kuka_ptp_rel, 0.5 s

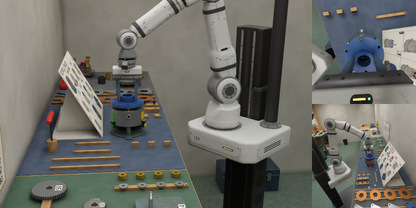R joints 30 6 120 0 54 -79, 409 -203 143, 0 0 -100, 75 -66 0, 56. Torso joints 439. Base. Camera 1477 1013 611, -68 -67 -29, -71 71 1

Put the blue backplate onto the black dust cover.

PTP_REL {A1 0.09, A2 0.72, A3 0.78, A4 0.01, A5 -1.48, A6 -0.10}
GRIP(45.7)
